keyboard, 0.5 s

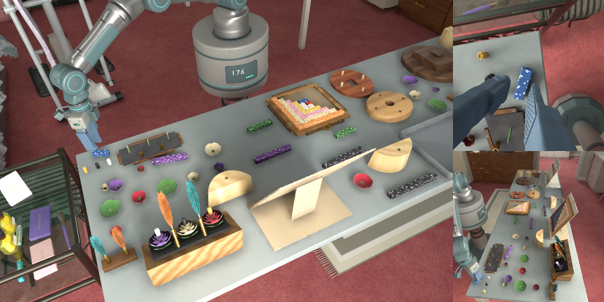R -485 797 822, -1 100 -1, 3 1 100, 27. Base. Camera 860, -3 73 69, 100 5 0

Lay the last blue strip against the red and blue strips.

> d5 f43 w5
